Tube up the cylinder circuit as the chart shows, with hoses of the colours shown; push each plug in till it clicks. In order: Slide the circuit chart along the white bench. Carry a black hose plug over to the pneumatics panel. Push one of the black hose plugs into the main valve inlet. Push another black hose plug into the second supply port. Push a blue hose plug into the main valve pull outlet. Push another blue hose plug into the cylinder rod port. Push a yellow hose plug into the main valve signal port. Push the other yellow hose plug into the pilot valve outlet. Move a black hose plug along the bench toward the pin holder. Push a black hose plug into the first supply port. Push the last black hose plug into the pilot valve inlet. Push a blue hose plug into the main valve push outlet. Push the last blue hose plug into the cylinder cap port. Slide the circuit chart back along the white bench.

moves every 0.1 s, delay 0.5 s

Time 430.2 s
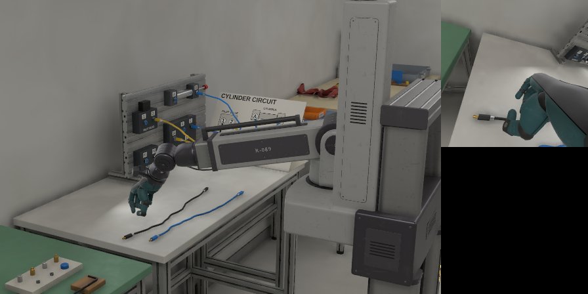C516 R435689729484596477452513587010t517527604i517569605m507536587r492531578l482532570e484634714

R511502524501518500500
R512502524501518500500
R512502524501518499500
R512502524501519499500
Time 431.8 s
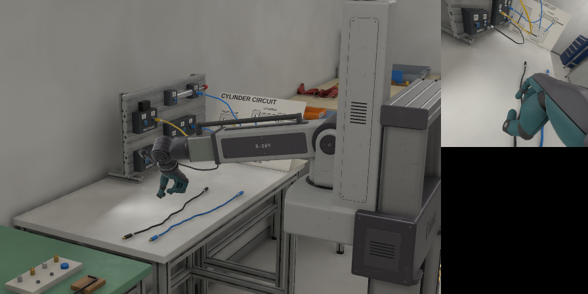C516 R456689772475596508557508582010t517527604i517569605m507536587r492531578l482532570e478635734

R511499524501518499500
R512499524500518498500
R511500524500518498500
R511501524501518499500
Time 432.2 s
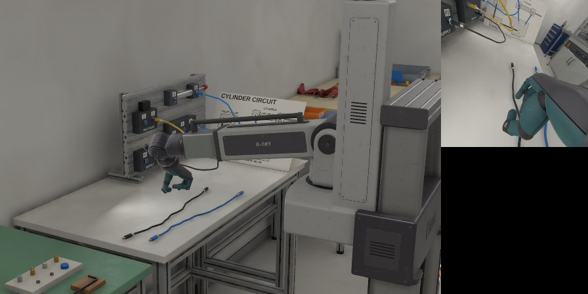C516 R462688782480597516578506562010t517527604i517569605m507536587r492531578l482532570e474635743

R511501524501518499500
R511502524500518499500
R510504524500518499500
R510505523500517499500
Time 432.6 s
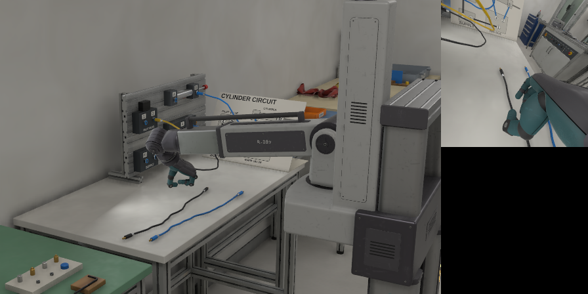C516 R467688793487597522592504538010t517527604i517569605m507536587r492531578l482532570e470635756

R509507521500516499500
R509508519500514499500
R508508517500512499500
R507508515500511499500
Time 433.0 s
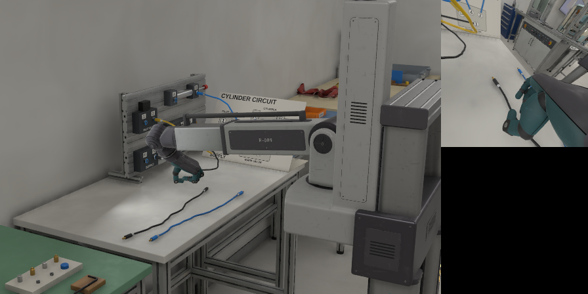C516 R472688803495597525599502511010t517527604i517569605m507536587r492531578l482532570e468636770

R506508513500510499500
R504507511500508500500
R503506509500506500500
R502503505
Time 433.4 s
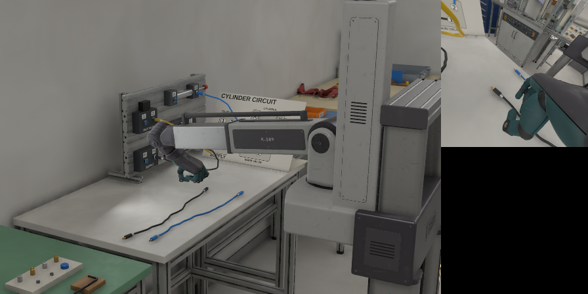C516 R477691812502597525599501487010t517527604i517569605m507536587r492531578l482532570e466639784

hold
R500500500
hold
hold
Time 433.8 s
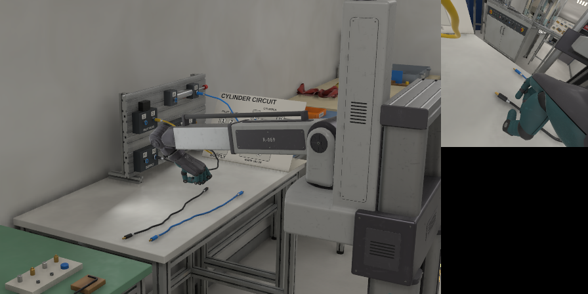C516 R480695818507597525596500472010t517527604i517569605m507536587r492531578l482532570e466642794

hold
hold
R499500500
hold
hold
R500500500
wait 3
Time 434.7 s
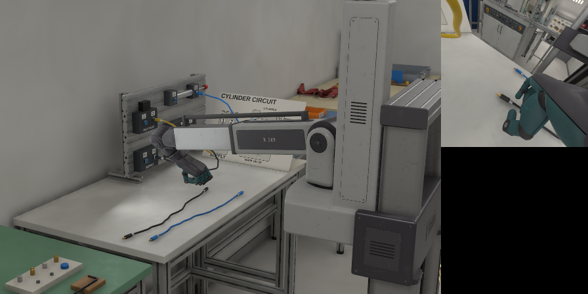C516 R480695819508597525595500470010t517527604i517569605m507536587r492531578l482532570e467643795

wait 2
R508506504500502500500
R516512507500504500500
R515515507500504500500
R511515506500503500500
R505513503
R501511501
R500507500
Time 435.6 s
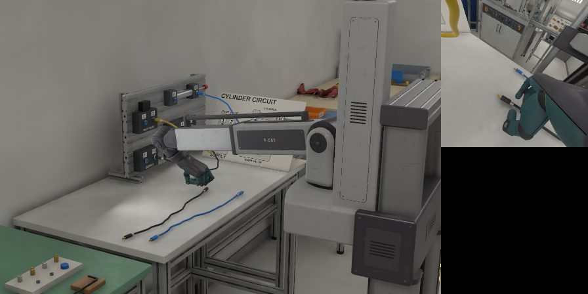C516 R483697820508597524595500468010t517527604i517569605m507536587r492531578l482532570e468644796

Ri500500501
hold
hold
Rt500503500i500498501
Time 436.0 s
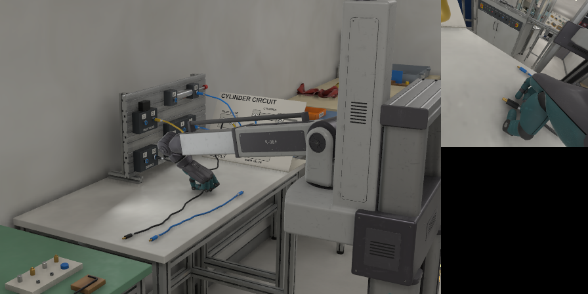C516 R487703822509597524593500464010t517527604i517568605m507536587r492531578l482532570e472649799

Rt500505500i500497501
hold
R499503501i500496500
Ri500496500
Rt500502500
Rt500502501i501496500
